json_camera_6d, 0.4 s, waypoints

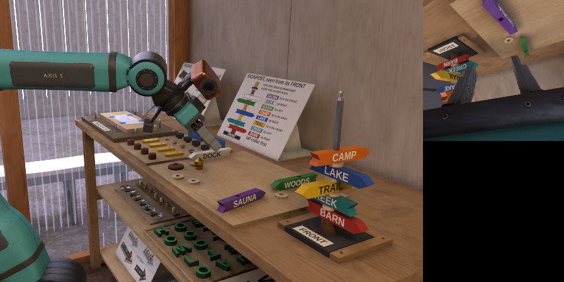R 0 3 1057, 63 68 38, -30 -24 92, 54. Camera 1288, 1 -97 -26
{"arm": {"position": [0.000, 0.003, 1.057], "rotation": [-0.719, 0.693, -0.048, -0.298, -0.244, 0.923], "gripper": 0.054}}

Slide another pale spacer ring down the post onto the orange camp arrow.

{"arm": {"position": [-0.072, 0.012, 1.204], "rotation": [-0.745, 0.663, 0.074, -0.131, -0.254, 0.958], "gripper": 0.060}}
